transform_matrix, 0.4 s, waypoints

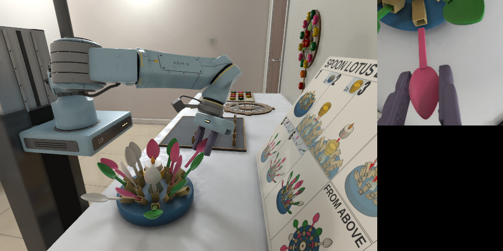R 573 -183 81, -28 -34 -90, -77 64 0, 30. Camera 663 -674 315, -21 92 -33, 98 21 -4
matrix: -0.573 -0.770 -0.281 0.573 -0.693 0.638 -0.336 -0.183 0.438 0.002 -0.899 0.081; gripper: 0.030

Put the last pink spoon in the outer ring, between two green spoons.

matrix: -0.573 -0.770 -0.281 0.565 -0.692 0.639 -0.336 -0.194 0.438 0.002 -0.899 0.074
